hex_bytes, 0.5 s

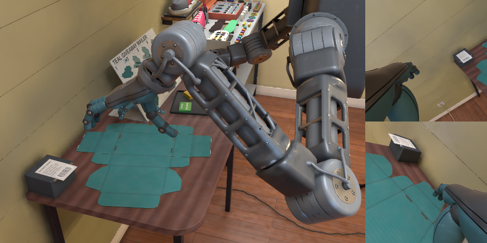R -170 805 1300, -3 100 -1, -97 -3 -23, 96, tips 14 -36 107, 21 129 108, 4 130 109, -13 130 105. L -104 429 638, 0 100 0, 95 0 -30, 96, tips 15 36 106, 21 -130 107, 4 -130 108, -13 -130 105. Base. Camera 1741, -1 54 84, 100 2 0

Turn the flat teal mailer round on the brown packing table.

7B582686A800800800000800800800800800800800800800800800800B956D6AF682280481C000800800800800800800800800800800800800800800800
